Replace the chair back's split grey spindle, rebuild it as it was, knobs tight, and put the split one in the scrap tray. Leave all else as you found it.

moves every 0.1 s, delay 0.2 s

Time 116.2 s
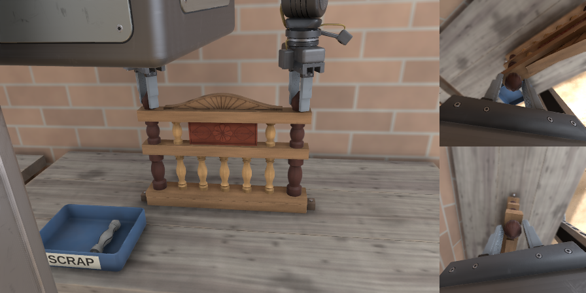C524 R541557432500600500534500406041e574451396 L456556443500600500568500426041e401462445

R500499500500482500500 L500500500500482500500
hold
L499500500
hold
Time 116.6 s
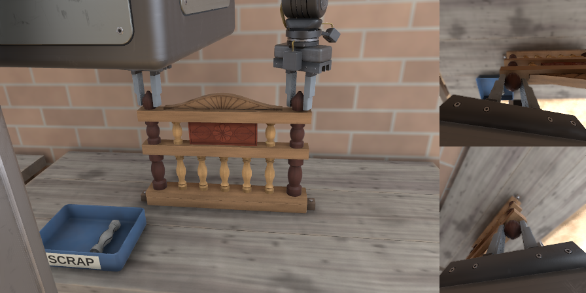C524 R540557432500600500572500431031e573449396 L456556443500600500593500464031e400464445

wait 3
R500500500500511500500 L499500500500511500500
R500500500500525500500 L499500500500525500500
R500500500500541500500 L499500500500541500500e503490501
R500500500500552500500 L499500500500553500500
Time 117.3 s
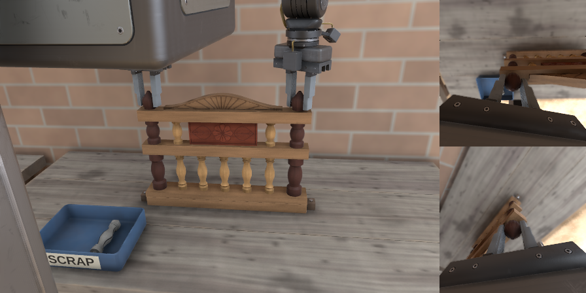C524 R540557432500600500569500427031e574450396 L456556443500600500591500459031e400464445

R500500500500558500500 L499500500500558500500
R500500500500560500500e504509498 L499500500500560500500
R500500500500560500500 L499500500500560500500
R500500500500560500500 L499500499500560500500e505488499
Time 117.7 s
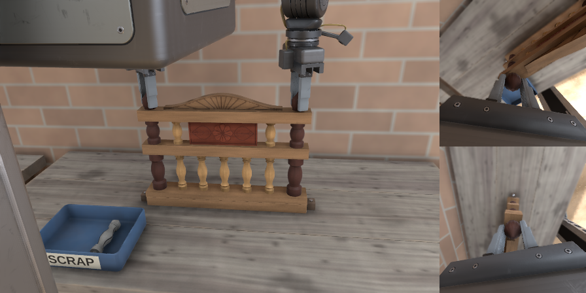C524 R540557432500600500509500400031e576454395 L456556443500600500547500412031e401461445

R500500500500559500500 L500500499500560500500
R500500500500559500500 L500500499500560500500e508488498
R500500500500560500500 L499500499500560500500
R500500500500560500500 L499500499500559500500
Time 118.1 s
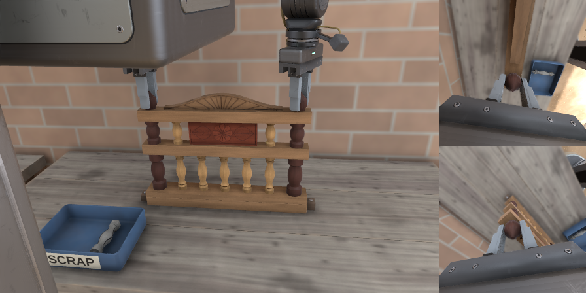C524 R540557432500600500432500426031e577458394 L456556443500600500466500406031e403456445

R500500500501560500500e501508498 L499500499500560500500e509487497
R500500500501559500500 L499500499500560500500
R500500500500559500500 L499500498500560500500
R500500500500559500500e500502500 L499500498500559500500
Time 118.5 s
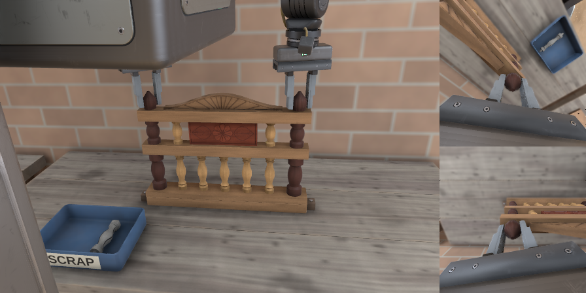C524 R540557432500600500400500500031e579462393 L456556443500600500408500462031e406451444

R500500500500560500500 L499500498499559500500e503496499
R500500500500559500500e499498502 L498500498499559501500
R500500500500560500500e498497501 L498500498499560501500e500501500
R500500500501559500500 L498500499500560500500
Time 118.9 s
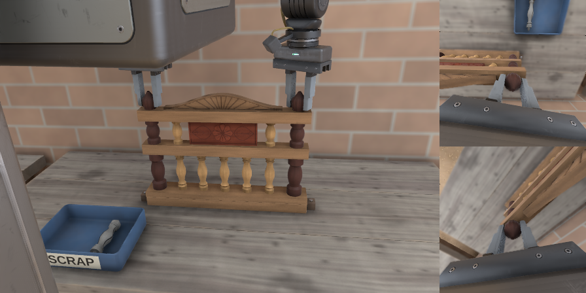C524 R540557432500600500433500574031e579464393 L456556443500600500409500542031e408447443

R500500500501560500500e500498500 L498500499500560500500e497505501
R500500500500561500500 L498500499500560501500
R500500500500560500500e500500500 L498500499500559501500e498502501
R500500500500560500500e500499500 L498500499500560501500
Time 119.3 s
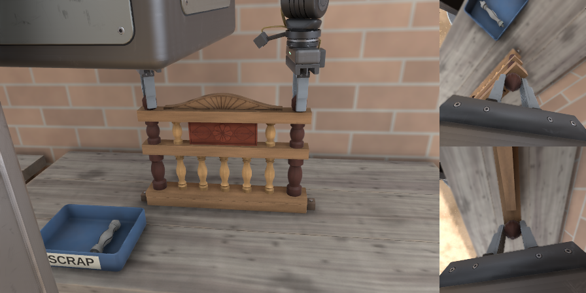C524 R540557432500600500520500598031e579463393 L456556443500600500481500598031e408448443

R500500500500559500500 L498500499500560501500e500498500
R500500500500559500500e499499500 L498500500500560501500e500500500
R500500500500560500500e499497502 L498500500500560501500
R500500500500558500500 L498500500500558500500
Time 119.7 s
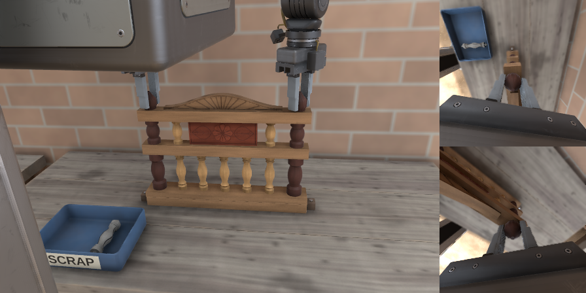C524 R540557432500600500580500560031e579464393 L456556443500600500551500586031e409447443

R500500500500548500500 L498500500500548501500
R500500500500535500510 L498500500500535501510
R500500500500518500500
R500500500500500499500 L499500500500500500500
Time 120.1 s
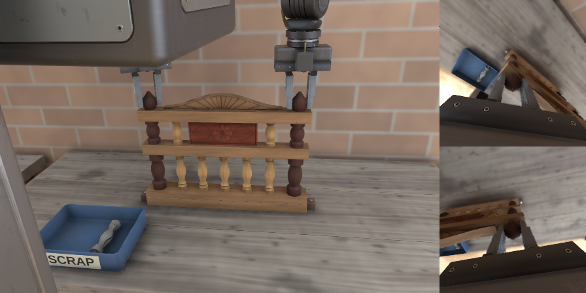C524 R540557432500600500599500487031e579465393 L456556443500600500597500525031e410445443

R499500500500475500500 L500500500500476500500
R499499500500455500500e498491503 L500500500500455500500
R500499499500444500500 L500500500500444500500
R500499500500441500500 L500500500500441500500
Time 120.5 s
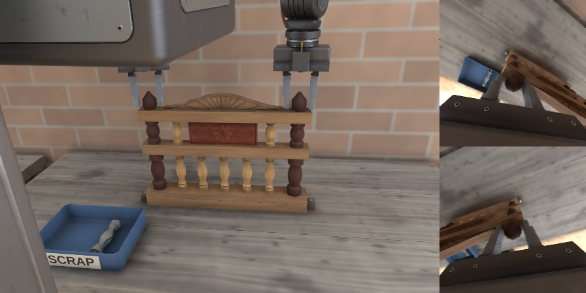C524 R540557432500600500599500484041e579465393 L456556443500600500597500523041e410445443

R500500500500441500500e498487503 L500499500500440500500
R500500500500442500500 L500500500500441500500
R500500499500441500500 L500500499500441500500
R499500500500441500500 L500501499500441501500
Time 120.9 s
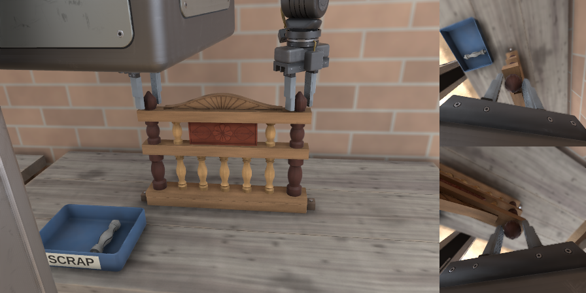C524 R540557432500600500581500559041e578461393 L456556443500600500551501586041e406451444

R499499500500441499500e494487504 L500500500500441501500
R499500500500441499500 L500500500501441500500
R500500500500441500500 L500500500501441500500e495508501
R500500500499441500500 L500500500500441500500
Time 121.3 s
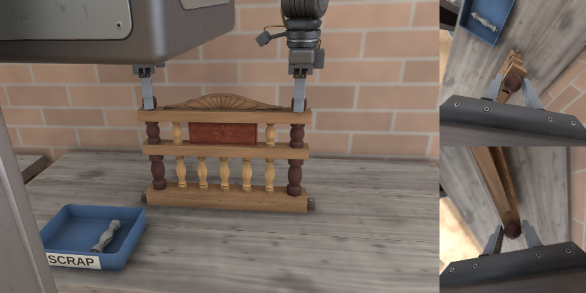C524 R540557432501600500502500600041e576455395 L456556443499600499462501593041e403457445

R501499500500442500500e495488502 L500499500500441500500
R500499500500441500500e498495501 L500499499500441500500
R500500500500441500500 L500500499500441501500
R500500499500442500500e501503500 L500501500500442501500e499504501
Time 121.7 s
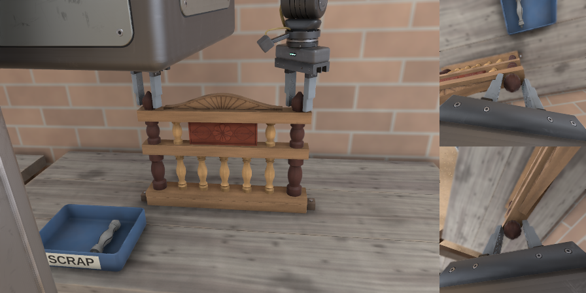C524 R540557432500600500436500577041e575452396 L456556443500600499411500545041e402460445

R500500500500442500500e502503499 L500500500501441500500e501499500
R501500499500442500500 L500500500501442500500
R500500500500441500500e498498501 L501500499500442500500e501498500
R499499500500440500500 L500500500500440500500
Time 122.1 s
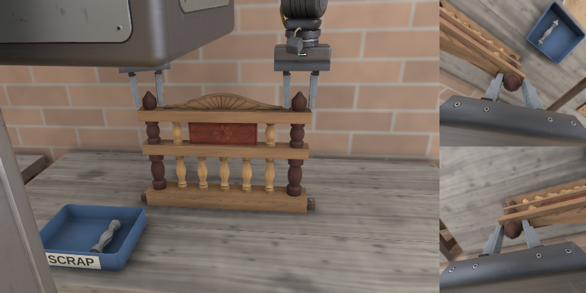C524 R540557432500600500400500505041e575452395 L456556443500600499406500465041e401462445

R499500500500442500500e500501500 L499499500500441500500e499502501
R500500500500442500500e501502499 L499500500500441500500e501498500
R500500500500442500500e502504499 L500500500500442501500
R501500499500441499500e500502500 L501499500500442500500e501500500
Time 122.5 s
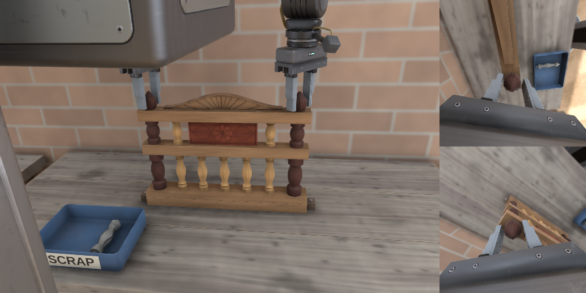C524 R540557432500600500429500430041e574451396 L456556443500600500463500407041e400463445

R501500499500441500500 L501499500500441500500e501498500
R500500500499441500500e498497501 L499500500500441500500
R499499501500442500500 L499500500500442500500e498504500
R499500500500445500475 L499501499500444500475
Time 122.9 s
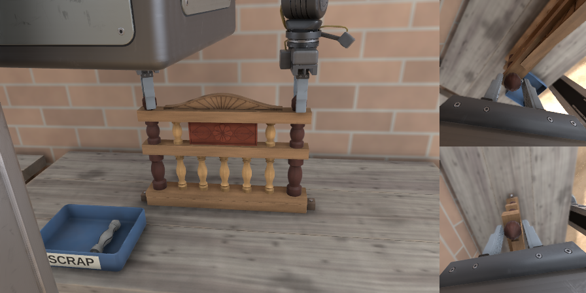C524 R541557432500600500503500400041e575452396 L456556443500600500542500409041e401462445

R500499500500463500500 L500499500501462500500
R500500499500481500500 L500500499500481500500
L500500500500495500500
hold
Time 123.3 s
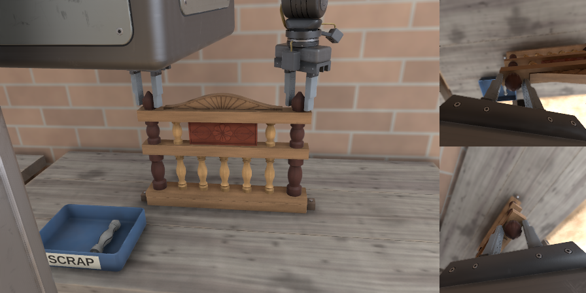C524 R540557432500600500569500428033e573449396 L456556443500600500592500462032e400465445

R500500500500500500500
hold
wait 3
R500500500500512500500 L499500500500512500500
R500500500500525500500 L499500500500525500500
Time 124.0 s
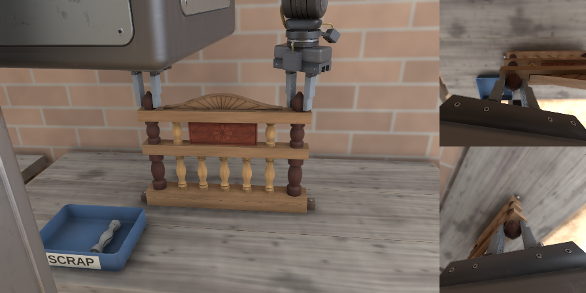C524 R540557432500600500571500430031e573449396 L456556443500600500593500464031e400465445

R500500500500540500500 L499500500500540500500
R500500500500549500500 L499500500500549500500e503489500
R500500500500554500500 L499500500500554500500
R500500500500555500500 L500500500500556500500
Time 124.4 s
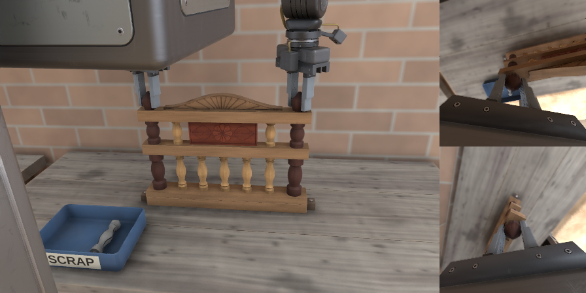C524 R540557432500600500546500411031e574451396 L456556443500600500578500438031e400464445

R500500500500555500500 L500500500500556500500
R500500500500556500500 L500500500500556500500e506487499
R500500500500555500500 L500500499500555500500
R500500500501555500500 L500500499500555500500
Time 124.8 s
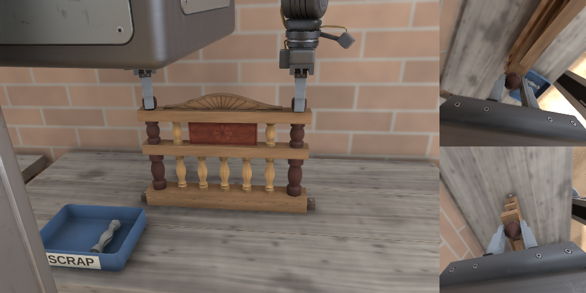C524 R540557432500600500472500404031e576456395 L456556443500600500513500401031e402460445

R500500500501556500500 L500500499500556500500
R500500500501555500500e503506498 L500500499500555500500
R500500500500556500500 L500500498500556500500e507488498
R500500500500556500500 L499500498500556500500
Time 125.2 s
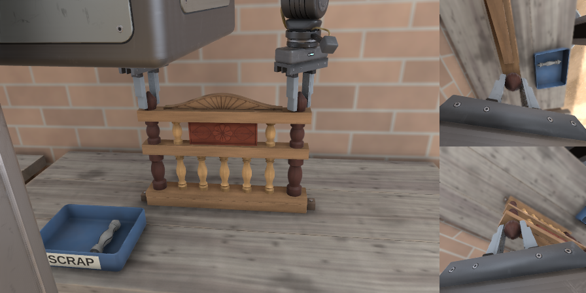C524 R540557432500600500413500450031e578460393 L456557443500600500441500420031e404455445

R500500500500556500500 L499500498499557501500
R500500500500556500500 L499500499499558501500e510487497
R500500500500557500500e500501500 L499500499500559500500
R500500500500557500500 L499500499500557500500e503495499
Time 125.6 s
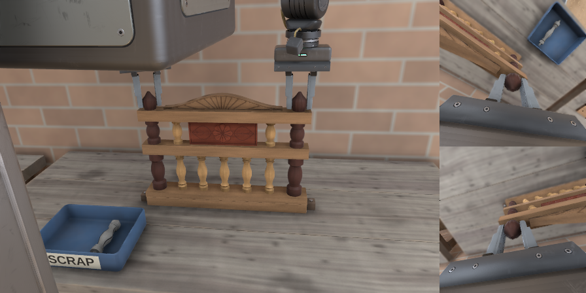C524 R540557432500600500403500524031e579463393 L456557443500600500402500482032e406451444

R500500500500557500500e500499500 L499499500500556500500
R500500500500558500500e500498500 L499500500500557500500e500502500
R500500500500558500500 L499500500500558500500e500501500
R499500500500556500500e500502500 L499500500500556500500
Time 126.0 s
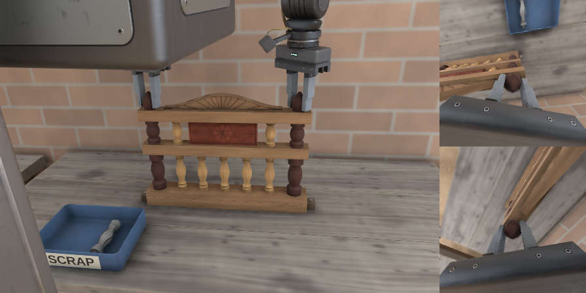C524 R540557432500600500447500585031e579464393 L456557443500600499418500557033e408448443

R499500500500548500500e499497501 L500500500499547500500e498503501
R500500500500536500500 L500500500500535500500
R500500500500521500500 L500500500500521500500
L500500499500510500500
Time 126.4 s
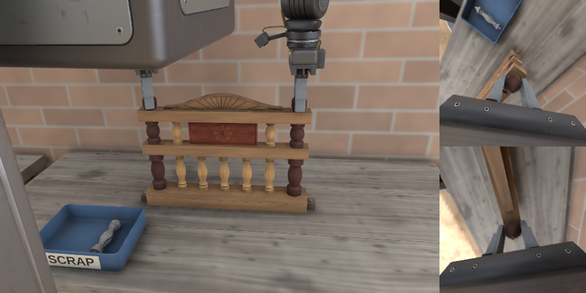C524 R540557432500600500524500597032e579463393 L456557443499600499481500598032e408449444

hold
hold
R500500500500501500524 L501500499500502500523
hold
hold
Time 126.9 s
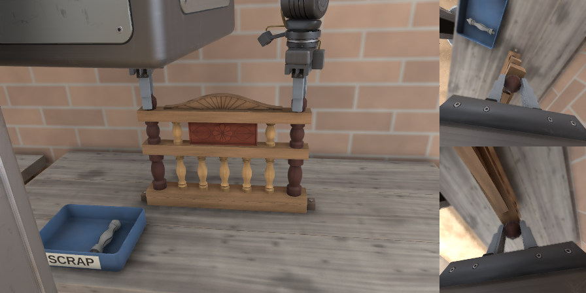C524 R540557432500600500535500594030e579464393 L456557443499600500494500600032e408448444

hold
hold
hold
R500496500 L499495500
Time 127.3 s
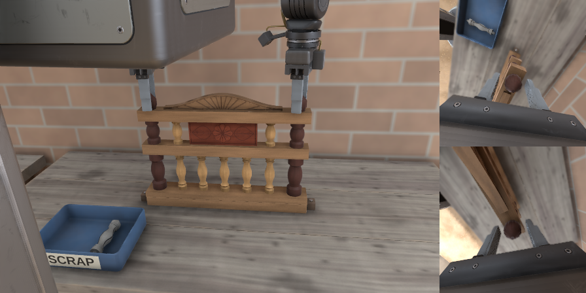C524 R540557432500600500536500593054e579464393 L456557443499600500496500600055e409448443

R500488500e501489500 L500488500
R501477499e501474499 L499477500
R501466497e500465498 L498466498
R505460489e507459490 L491460491
R512463476e517466480 L481464480
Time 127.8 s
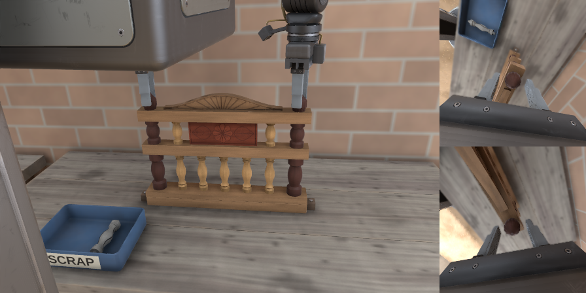C524 R541553432500600500536500593054e579459393 L456552443499600500496500600055e407445443

R515471470e521475476 L477472476
R513481476 L482481481
R508490486 L490490489
L495496497
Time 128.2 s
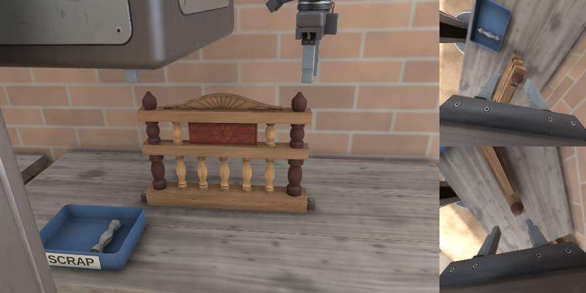C524 R545538423500600501536499593054e586444384 L449537436499600500496500600055e398432441

hold
hold
hold
hold
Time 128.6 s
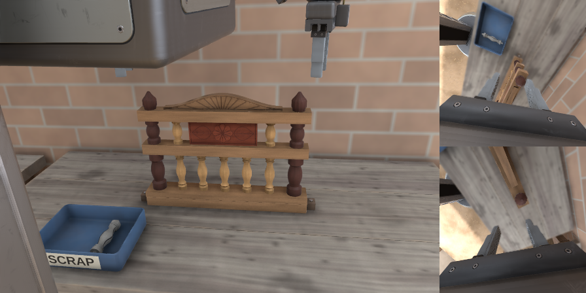C524 R547536421500600500536500593054e588444383 L447535434499600500496500600055e397431440

hold
L501501499
R500500500
hold
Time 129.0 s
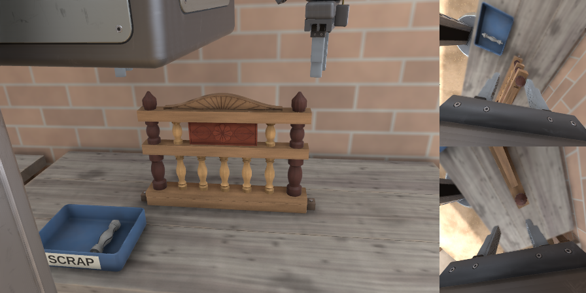C524 R547536421500600500536500593054e588444383 L447535434499600500496500600055e397431440

R500499499
hold
hold
hold
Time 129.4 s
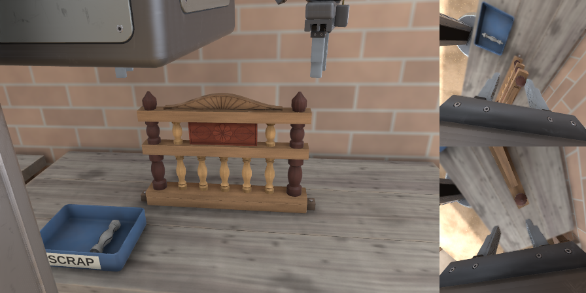C524 R547536421500600500536500593054e588444383 L447536434499600500496500600055e398431440

hold
hold
hold
hold
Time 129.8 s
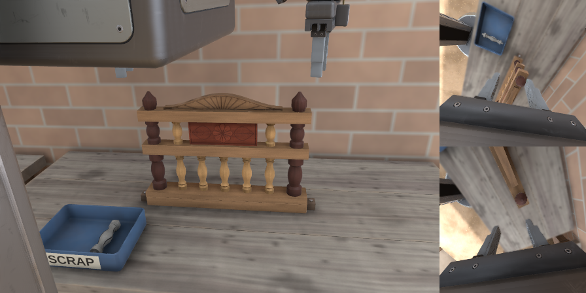C524 R547536421500600500536500593054e588443383 L447536434499600500496500600055e397431440

hold
hold
hold
hold
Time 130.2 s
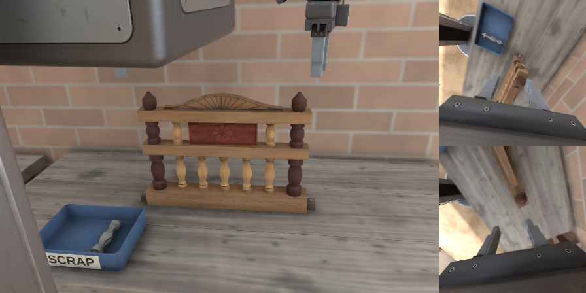C524 R547536421500600500536500593054e588443383 L447536434499600500496500600055e397431440

hold
hold
hold
hold
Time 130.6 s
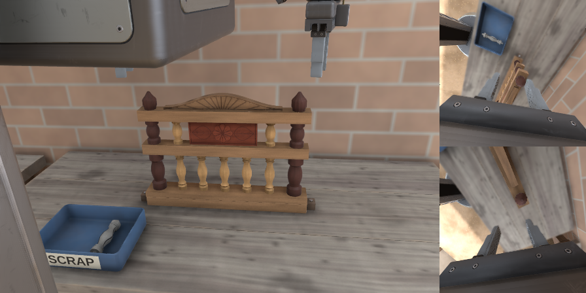C524 R547536421500600500536500593054e588443383 L447536434499600500496500600055e397431440

done
